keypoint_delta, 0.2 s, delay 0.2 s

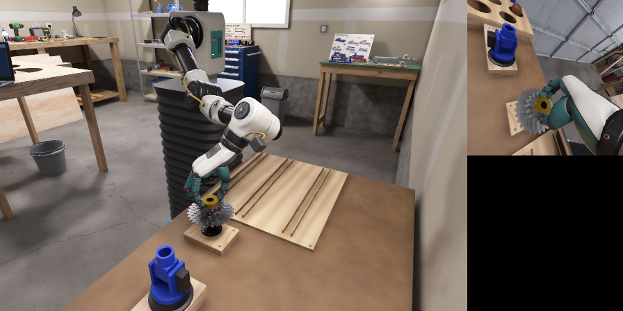R -56 394 558, 0 100 -2, -96 -1 -27, 36, tips 9 23 123, 25 70 125, 6 78 125, -10 43 56, -22 42 51. Base. Camera 1300, 0 44 90, 100 0 0

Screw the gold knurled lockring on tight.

R497500501506501513494501497t499495500i500504500m500503500r500499500l501499501 B500500500
